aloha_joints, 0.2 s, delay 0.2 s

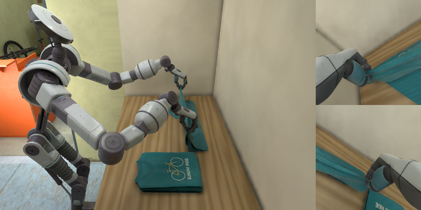R joints 77 42 -60 101 -146 78 -121, 807 -194 157, 4 -1 -100, 99 -14 4, 0, tips 22 52 151, 28 71 154, 6 68 153. L joints 63 33 -14 75 39 -74 -4, 893 415 156, 3 0 -100, -99 14 -3, 0, tips 25 -50 152, 33 -71 155, 6 -70 154. Torso joints 499. Base. Camera 472 -1373 994, 11 87 -48, 99 -13 -1
[1.104, 0.569, -0.252, 1.314, 0.682, -1.288, -0.061, 0.00, 0.025, -0.050, 0.152, 0.033, -0.071, 0.155, 0.006, -0.070, 0.154, 1.344, 0.740, -1.054, 1.759, -2.554, 1.369, -2.118, 0.00, 0.022, 0.052, 0.151, 0.028, 0.071, 0.154, 0.006, 0.068, 0.153, 0.499, 0.000, 0.000, 0.000]

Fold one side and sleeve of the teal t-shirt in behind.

[0.999, 0.585, -0.215, 1.388, 0.685, -1.199, -0.055, 0.00, 0.025, -0.075, 0.142, 0.030, -0.050, 0.146, 0.007, -0.061, 0.150, 1.272, 0.765, -1.064, 1.827, -2.674, 1.330, -2.050, 0.00, 0.024, 0.074, 0.141, 0.029, 0.053, 0.146, 0.006, 0.061, 0.150, 0.499, 0.000, 0.000, 0.000]
